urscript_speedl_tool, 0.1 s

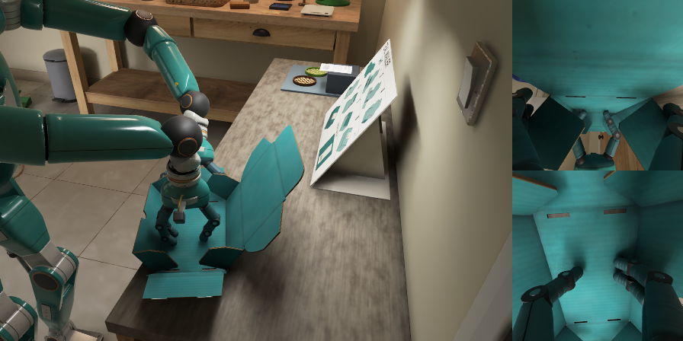R -123 563 582, -2 100 4, -100 -2 -5, 43, tips 0 -30 145, 12 30 147, -12 30 146. L -128 573 706, 5 67 -74, 100 -2 5, 126, tips 0 96 131, 12 -92 135, -12 -94 133. Base. Camera 1383, 1 57 82, 100 -2 0

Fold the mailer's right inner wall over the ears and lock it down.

speedl(in_tool([0.000, 0.000, 0.000, 0.00, 0.00, 0.00]), a=5) # right
rq_move(147) # right
set_thumb([0.000, 0.000, 0.000]) # right
set_index([0.000, 0.000, 0.000]) # right
set_middle([0.000, 0.000, 0.000]) # right
speedl(in_tool([-0.011, 0.005, -0.017, -0.01, -0.06, -0.01]), a=5) # left
rq_move(0) # left
set_thumb([0.000, 0.000, 0.000]) # left
set_index([0.000, 0.008, 0.010]) # left
set_middle([0.000, -0.009, 0.001]) # left
set_base([0.000, 0.000, 0.00])
